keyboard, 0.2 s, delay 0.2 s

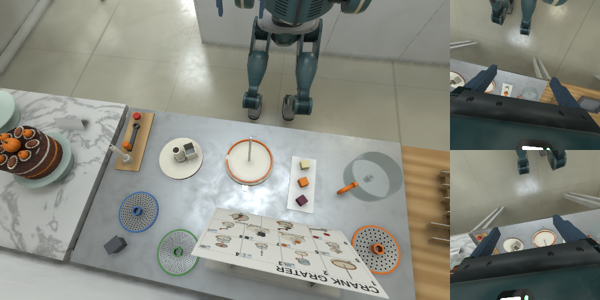R 13 491 653, 0 100 0, 99 0 -16, 110. L 371 413 655, 0 100 0, 99 0 -16, 110. Base. Camera 1648, -6 92 39, 100 7 0

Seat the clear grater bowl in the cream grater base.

B 36 -23 -0.2
